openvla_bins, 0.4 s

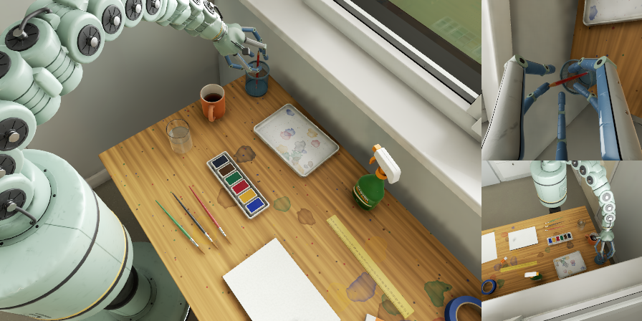R 54 -328 1139, 57 14 81, -81 -3 58, 47, tips 0 -30 192, 28 -9 191, 17 24 191, -17 24 192, -28 -9 191. Camera 975, 0 -49 -87

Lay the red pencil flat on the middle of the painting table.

128 128 128 128 128 128 44 128 134 128 124 129 128 126 125 128 131 124 128 132 129 128
